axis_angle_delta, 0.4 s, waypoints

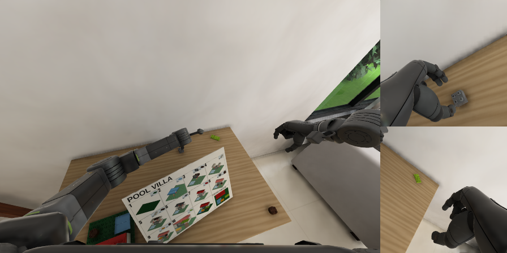R 370 -371 311, 0 1 -100, 97 26 0, 32, tips 15 15 125, 15 79 126, 6 44 75, -10 40 66, -22 39 59. L 526 59 81, 0 0 -100, -92 -39 0, 48, tips 15 -15 125, 23 -78 125, 6 -78 126, -10 -41 66, -21 -39 60. Base. Head 0 47. Camera 72 -3 728, 68 0 -73, 0 -100 0

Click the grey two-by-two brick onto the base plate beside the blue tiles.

right position: 0.0 0.0 0.0; gripper: 3.2; thumb: 0.0 0.0 0.0; index: 0.0 -0.1 0.0; middle: 0.0 0.0 0.0; ring: 0.0 0.0 0.0; little: 0.0 0.0 -0.1
left position: 0.0 0.0 -2.4; rotation: -0.12 -0.79 -0.60 0.3; gripper: 4.8; thumb: 0.0 0.0 0.0; index: 0.0 0.0 0.0; middle: 0.0 0.0 0.0; ring: 0.0 0.1 0.0; little: 0.0 0.0 0.0
